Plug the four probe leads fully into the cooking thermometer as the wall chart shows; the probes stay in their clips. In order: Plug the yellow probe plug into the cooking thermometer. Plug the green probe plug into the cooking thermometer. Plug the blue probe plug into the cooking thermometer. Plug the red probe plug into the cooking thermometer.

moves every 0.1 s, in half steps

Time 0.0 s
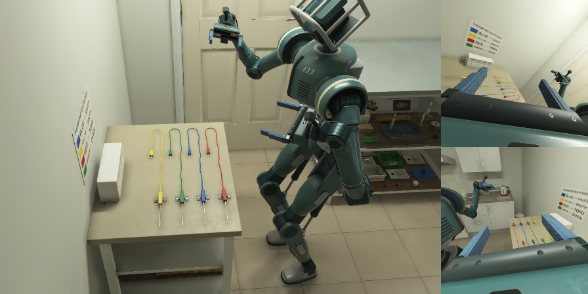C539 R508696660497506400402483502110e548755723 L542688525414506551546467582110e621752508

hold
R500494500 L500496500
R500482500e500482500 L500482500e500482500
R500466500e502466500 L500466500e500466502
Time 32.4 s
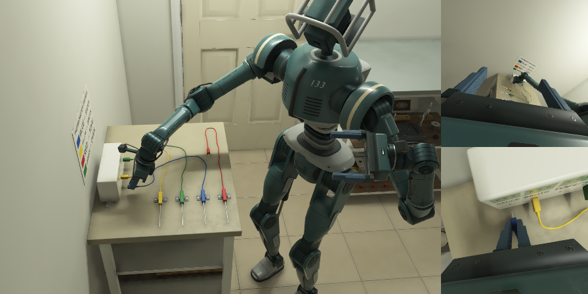C539 R426775529459591496489500599012e485721598 L573668457401506511509467594110e652732473

R490496499500498498500
R488498500e493486497
R490498499
R488498500
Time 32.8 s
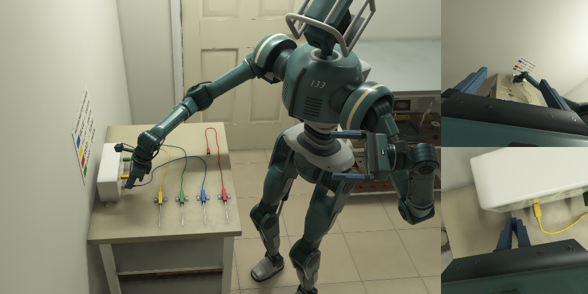C539 R424774529460592495488500599012e484719597 L573668457401506511509467594110e652732473

R490500499
R490500499
R490500499
R488500500
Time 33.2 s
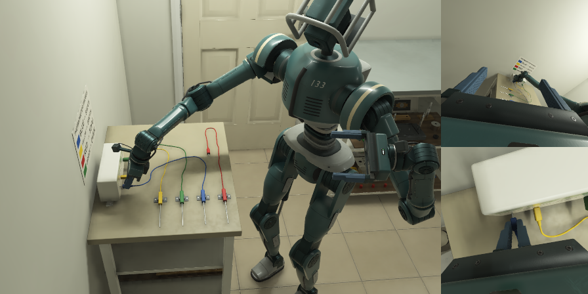C539 R422774529461592495488500599012e484718595 L573668457401506511509467594110e652732473

R484500500
R482500499
R484500500
R480500499
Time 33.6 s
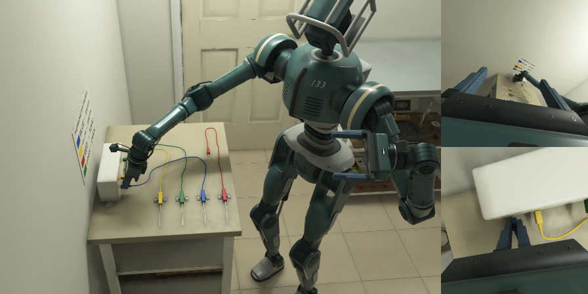C539 R420774529462592496488500599012e484717593 L573668457401506511509467594110e652732473

R478500499
R486500500
R494500501
R500500502
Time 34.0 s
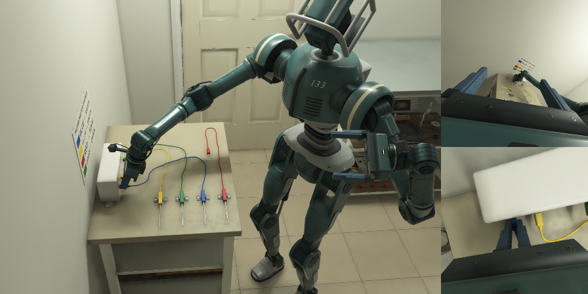C539 R419774529461592496488500599012e484716592 L573668457401506511509467594110e652732473

R504500501
hold
hold
R502500502500500500514
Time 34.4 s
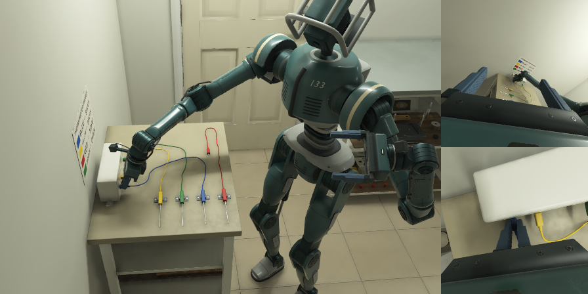C539 R419774529460591495488500599012e484717594 L573668457401507511509467594110e652732473

hold
hold
R500500500
hold
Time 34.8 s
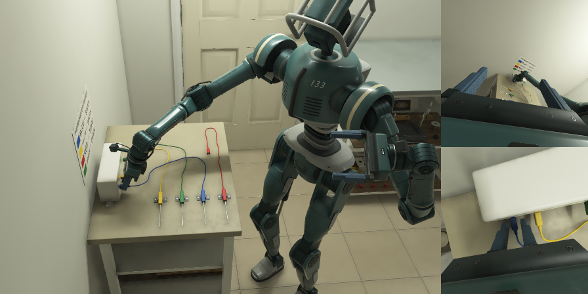C539 R420774529460591495488500599026e484717594 L573668457401507511509467594110e652732473

hold
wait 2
R507490503500492500500
R518478510500484500500
R536470525502474498500
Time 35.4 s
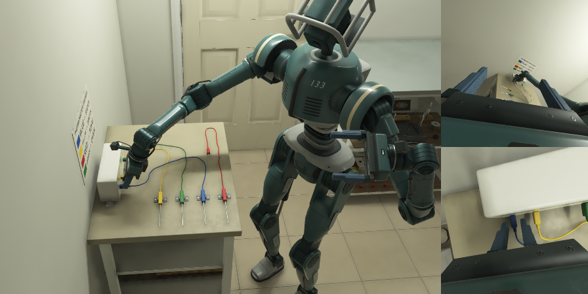C539 R421772530460591493482500598026e483718598 L573668457401506511509467594110e652732473

R556470540502466498500
R566474553500462500500
R569482561500462500500
R570488563500462498500
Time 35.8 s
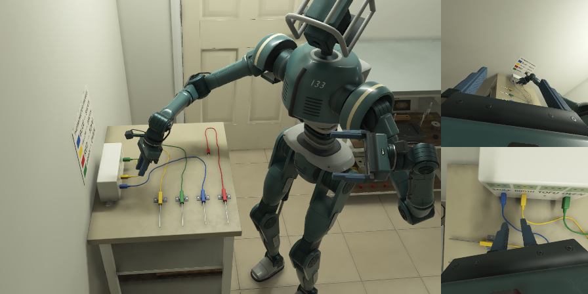C539 R435766541463591483456500590026e482720621 L573668457401506511509467594110e652732473

R570492563502462498500e511480606
R572494564502462500500
R572498564500462498500
R570500565500460498500
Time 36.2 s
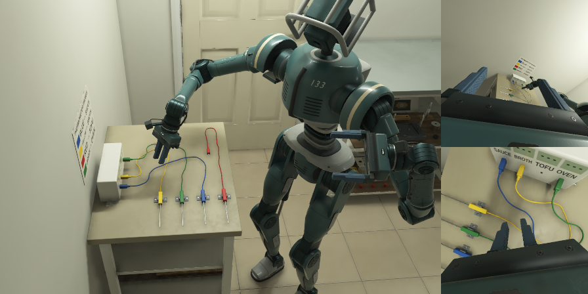C539 R450765556470592473432499574026e485715644 L573668457401506511509467594110e652732473

R568502563502460498500
R570504563502462498500
R570506565500462500500
R568506565500462500500
